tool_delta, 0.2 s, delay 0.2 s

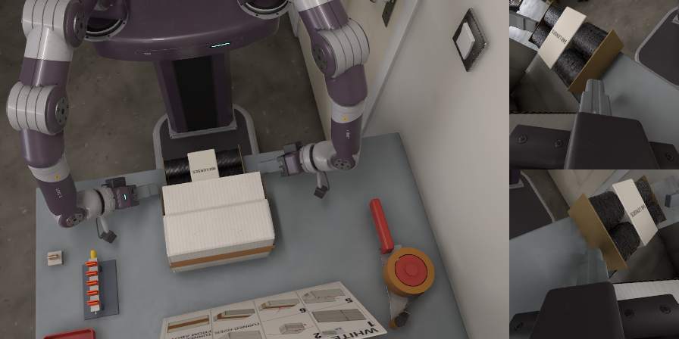R -239 1166 483, 69 57 45, 70 -68 -23, 0. L 37 1145 536, -80 59 11, 53 62 57, 0. Base. Camera 1205, 1 91 42, 100 -1 0

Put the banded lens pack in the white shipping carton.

R500500500499500500500 L487513513501506513500 B500500500
